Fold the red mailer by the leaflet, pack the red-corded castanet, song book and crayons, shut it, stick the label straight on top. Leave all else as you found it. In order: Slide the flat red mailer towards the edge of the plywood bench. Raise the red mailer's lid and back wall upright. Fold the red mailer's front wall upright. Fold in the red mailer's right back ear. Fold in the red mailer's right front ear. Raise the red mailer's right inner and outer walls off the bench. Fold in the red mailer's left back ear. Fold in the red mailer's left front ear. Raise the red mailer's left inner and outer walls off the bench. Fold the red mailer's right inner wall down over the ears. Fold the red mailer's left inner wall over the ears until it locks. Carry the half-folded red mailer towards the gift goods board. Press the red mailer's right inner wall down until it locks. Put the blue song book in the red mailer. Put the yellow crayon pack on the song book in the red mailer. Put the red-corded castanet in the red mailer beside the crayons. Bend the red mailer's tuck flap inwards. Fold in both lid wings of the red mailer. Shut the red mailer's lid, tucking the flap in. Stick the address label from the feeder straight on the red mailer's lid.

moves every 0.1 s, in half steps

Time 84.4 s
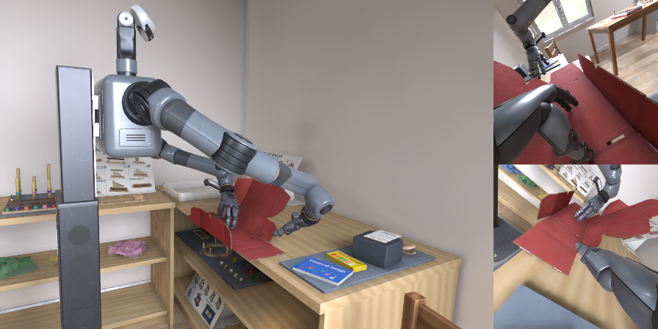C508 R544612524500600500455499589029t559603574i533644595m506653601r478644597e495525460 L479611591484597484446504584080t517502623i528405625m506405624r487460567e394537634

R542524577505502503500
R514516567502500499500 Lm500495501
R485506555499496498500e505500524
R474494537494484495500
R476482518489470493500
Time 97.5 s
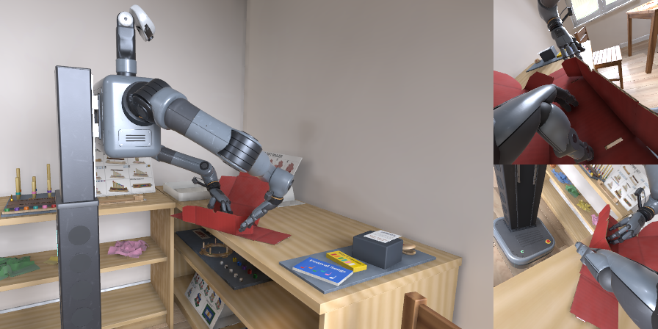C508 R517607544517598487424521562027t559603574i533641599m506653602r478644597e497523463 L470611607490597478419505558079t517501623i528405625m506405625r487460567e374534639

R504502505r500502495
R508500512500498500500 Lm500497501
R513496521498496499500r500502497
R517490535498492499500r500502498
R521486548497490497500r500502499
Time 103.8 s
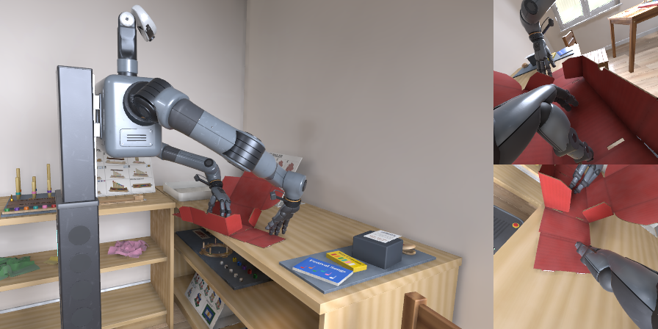C508 R537611546511594468471534590028t559603574i533643597m506653601r478644597e499523471 L469609607485597481427502569081t516502624i528405625m506404625r487460567e377533640

R475502457 L498502494500516500500
R473502458 L498502494500516500500
R473502460m500498502 L498500494500518500500
R471502461 L499500496500518500500
R471502461 L499500496501516502500
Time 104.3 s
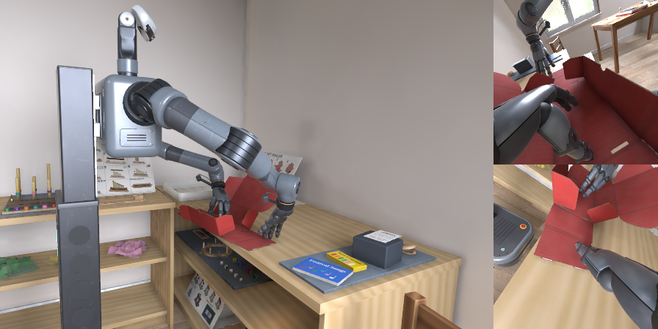C508 R529611534511594468471533590028t559603574i533643597m506653601r478644597e496521458 L468610606481597484441502581081t516502624i528405625m506404625r487460567e382533640

R472502462m500498503 L501500496501516502500
R476502468 L499500496500514500500
R480504477 L499500496500510500500
R487500485 L499500498500506500500
R496494493
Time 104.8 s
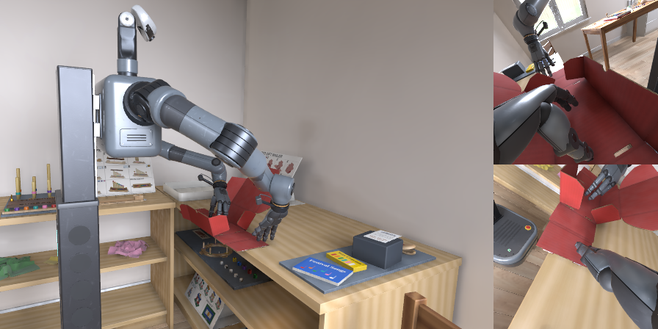C508 R524610527511594468471533590028t559603574i533643597m506653602r478644597e493518451 L468609605480597486449502586081t516502624i528405625m506404625r487460567e385533639

R500488492503498503500 L500500500
R492480473514494506500
R474482449522492512500m500501499
R453496428527490519500m500502498
R444508425524492524500
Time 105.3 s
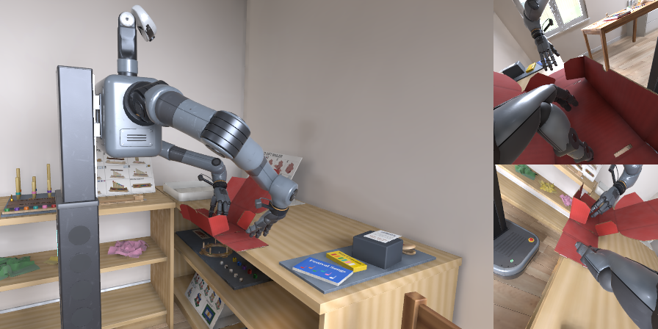C508 R517608516501599485463515592028t559603574i533643597m506653602r478644597e489511440 L468609605480597486449502586081t516502624i528405625m506404625r487460567e385533639

R451514440516494520500
R468512462510496514500m500500499e486488481
R484506482e496492493
R497502497501500504500
R498500501
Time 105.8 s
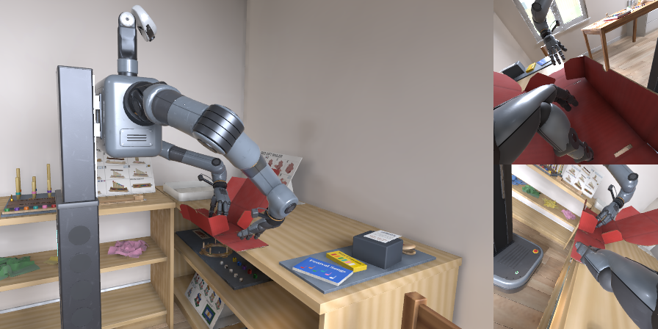C508 R511610509493599492460505591028t559603574i533643597m506653601r478644597e485508435 L468609605480597486449502586081t516502624i528405625m506404625r487460567e385533639

hold
R493502496m500500501 L498500501
R472506490501498504500 L492502507e495492506
R446510481502498508500 L487506512500498500500
R420514472505496509500 L486514515500496500500
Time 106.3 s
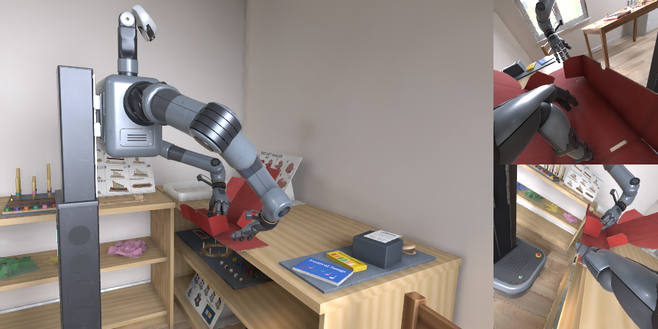C508 R505611507490599492459503591028t559603574i533643597m506653601r478644597e483507433 L466610606480597486448502585081t516502624i528405625m506404625r487460567e384532640

R409524469507494510500m500500499 L487518512500496500500
R419542472508494512500 L490520507
R449560484507496510500m500500499 L493524504m500504501
R485574498509498508500 Lm500505501
R514568512508500506500e500564527 Lm500506501
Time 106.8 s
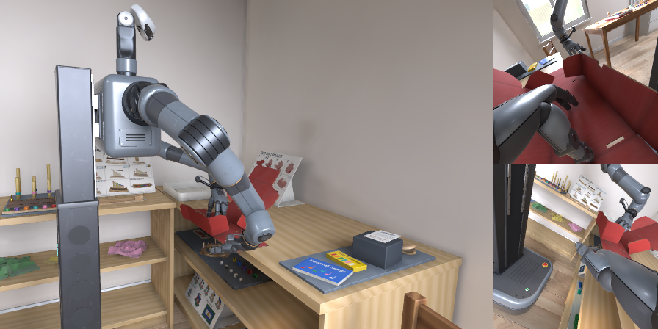C508 R488625502481598500455491589028t559603574i533643597m506653601r478644597e478514431 L465611607482597485447503585083t517503624i528405625m506402623r487460567e383533640

R532540524e509546531 Lt500498500
R540510528502500501500e514524525 Lm500506502
R537492524 Lt500497500m500507502
R532478522 Lt498496500m500507503
R521462513 Lm500507503
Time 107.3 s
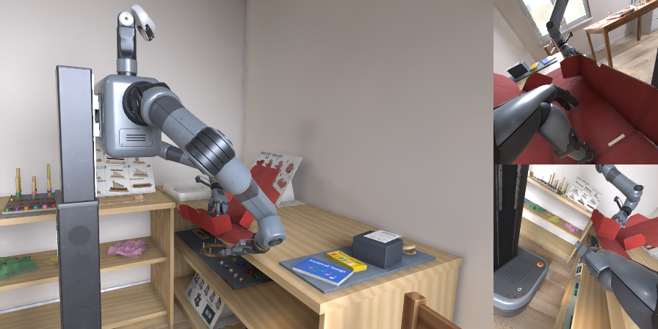C508 R495627507480598502455489589028t559603574i533643597m506653601r478644598e481521437 L466611608483597484446504584082t519503623i528405625m506403623r487460567e382533640

R511448507 Lm500507503
R503440510501502502500 L490522501t497496500
R498434515 Lm500507502
R496430522503502503500 Lt497497501
R491430532
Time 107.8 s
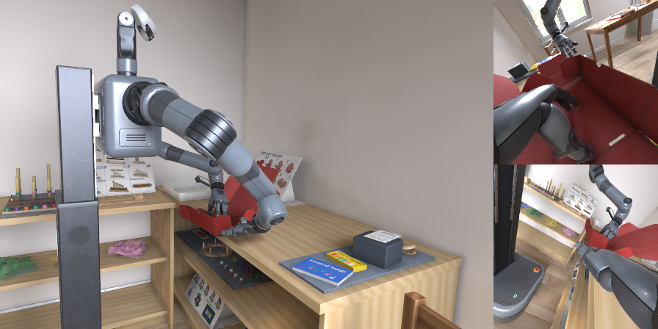C508 R495609510479598504455487589028t559603574i533643597m506653601r478644598e481511433 L466611608483597484446504584080t517502623i528405625m506404624r487460567e382533640

R483430541
R476432547e510460497 Lm500507502
R474438554r500502498e514468504
R472444559498500499500e512478507
R468450560493500498500 Lt497497500
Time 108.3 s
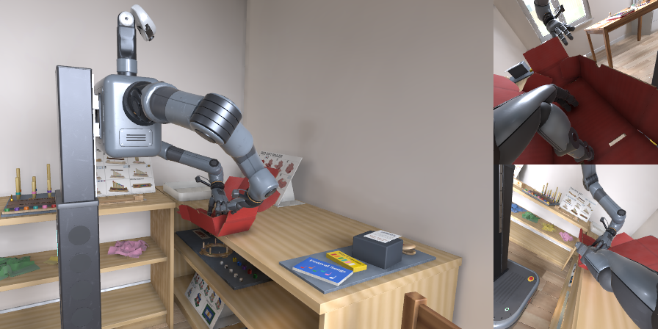C508 R489594522480598503456488589028t559603574i533643597m506653601r478644597e484502433 L466611608483597484446504584080t517502624i528405625m506404625r487460567e382533640

R468456562491500497500
R468466562491500497500r500502498
R468474562490500495500
R466484560491500497500
R469494557495500497500r500499500
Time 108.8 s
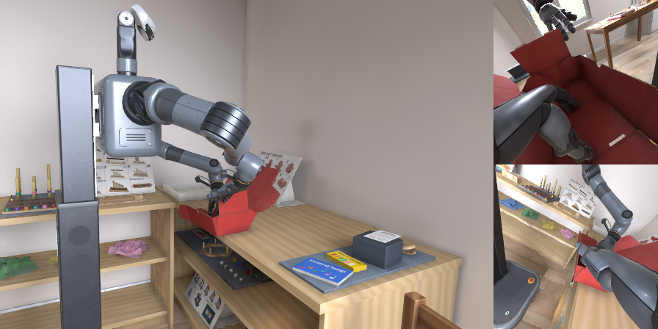C508 R479585539484598493456499590028t559603574i533643597m506653601r478646596e489506439 L466611608483597484446504584080t517501624i528405625m506404625r487460567e382533640

R474500552498500499500m500499501r500498501
R479504542m500499501r500499500
R486506531500500500500r500501499 Lt498497500
R492504521m500501499 Lm500508501
R498502513m500502498
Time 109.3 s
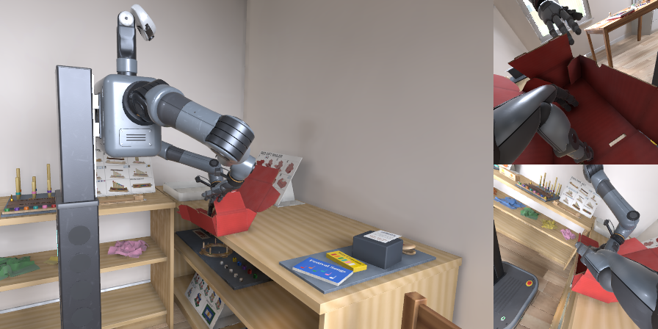C508 R475586546485599492455500589026t559603574i533643597m506649605r478644598e491514445 L466611608483597484446504584080t516502624i528405625m506405625r487460567e382533640

R503500503m500503497 Lt498497500
R512498492m500504497
R521494479m500504496
R533488463m500505494
R542484452501502498500
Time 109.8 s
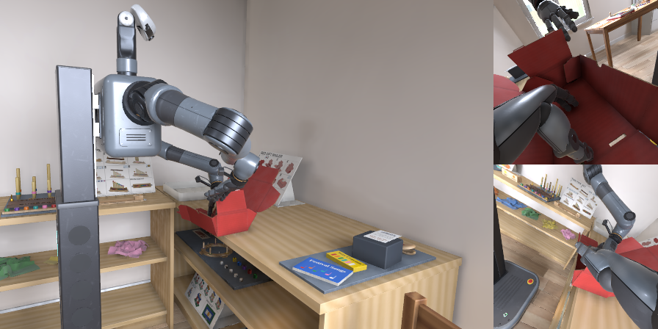C508 R478585542485599493455500589027t559603574i533643597m506651604r478645596e490509442 L466611608483597484446504584080t516502623i528405625m506405624r487460567e382533640

R547480446503502495500m500505494
R550470451503500491500 Lt499497500m500507502
R553458467506496486500
R553448495509492483500m500504495r500499501
R548446534507492483500m500504494
